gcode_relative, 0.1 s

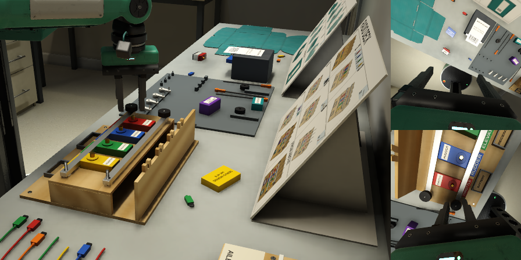R 404 -438 77, 0 0 -100, -98 -21 0, 32. L 563 111 319, 0 0 -100, 0 -100 0, 110. Base. Camera 526 -1298 431, 2 90 -43, 100 0 3

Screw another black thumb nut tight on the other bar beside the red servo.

T1 G91 G1 X0.0 Y0.6 Z0.1 A-0.2 B-0.1 C12.6 S32.3
